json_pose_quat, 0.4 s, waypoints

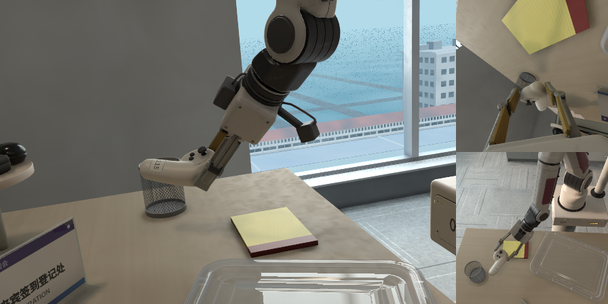R 372 -361 121, 39 -60 -70, 43 79 -44, 65. Camera 469 354 325, -17 -95 -25, -97 20 -10
{"arm": {"position": [0.372, -0.361, 0.121], "rotation": [0.264, 0.155, 0.908, -0.286], "gripper": 0.065}}

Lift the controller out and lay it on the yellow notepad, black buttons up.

{"arm": {"position": [0.329, -0.306, 0.083], "rotation": [0.219, 0.461, 0.820, -0.258], "gripper": 0.055}}
